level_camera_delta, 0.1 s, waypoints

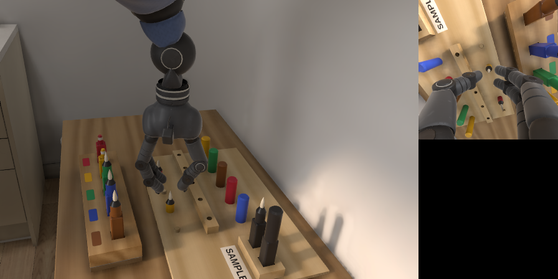R -50 431 612, 0 100 0, -100 0 7, 24, tips 0 -24 177, 15 23 178, -15 23 178. Camera 517, 3 47 88, 100 -6 0

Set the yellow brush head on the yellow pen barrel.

R500512500501502500499t500500500i500500500m500500500
